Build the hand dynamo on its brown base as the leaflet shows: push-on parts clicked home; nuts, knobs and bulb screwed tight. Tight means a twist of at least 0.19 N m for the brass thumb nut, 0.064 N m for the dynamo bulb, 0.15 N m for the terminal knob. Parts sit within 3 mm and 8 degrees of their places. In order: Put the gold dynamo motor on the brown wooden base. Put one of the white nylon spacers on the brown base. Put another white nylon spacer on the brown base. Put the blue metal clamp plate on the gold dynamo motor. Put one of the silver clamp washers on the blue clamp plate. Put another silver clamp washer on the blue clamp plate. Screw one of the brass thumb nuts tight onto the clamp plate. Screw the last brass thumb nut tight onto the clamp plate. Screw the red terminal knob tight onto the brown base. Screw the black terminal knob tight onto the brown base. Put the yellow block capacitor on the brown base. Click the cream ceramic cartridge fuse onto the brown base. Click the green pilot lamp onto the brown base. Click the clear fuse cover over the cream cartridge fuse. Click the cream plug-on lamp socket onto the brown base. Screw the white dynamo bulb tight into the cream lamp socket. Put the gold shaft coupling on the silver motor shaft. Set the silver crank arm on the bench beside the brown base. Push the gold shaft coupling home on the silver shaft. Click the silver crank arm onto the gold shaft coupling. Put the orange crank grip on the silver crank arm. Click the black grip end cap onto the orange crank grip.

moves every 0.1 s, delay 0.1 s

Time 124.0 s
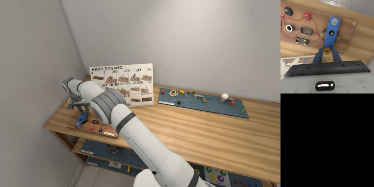C545 R408668377500600500402500481032e473582318

R500500500500476500500
hold
R500500500
hold
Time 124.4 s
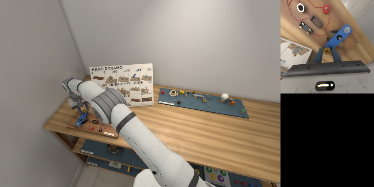C545 R408668377500600500418500443032e473582318

R500500500500500500469
R500500500
hold
hold
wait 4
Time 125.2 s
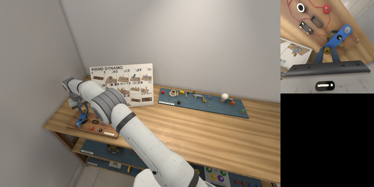C545 R408668377500600500418500443025e473582318

R500499500500502500500
R500499500500512500500
R500499500500525500500
R500499500500542500500
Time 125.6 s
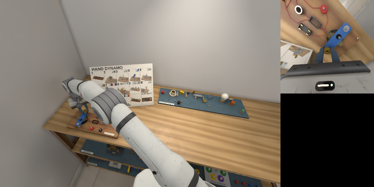C545 R408668377500600500412500452024e473582318

R500499500500555500500
R500500500500561500500
R500500500500562499500
R500500500500562499500
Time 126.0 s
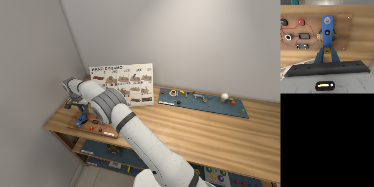C545 R408668377500600500403500525024e473582318

R500499500500562499500
R500499500500562499500
R500499500500562499500
R500500500500563500500
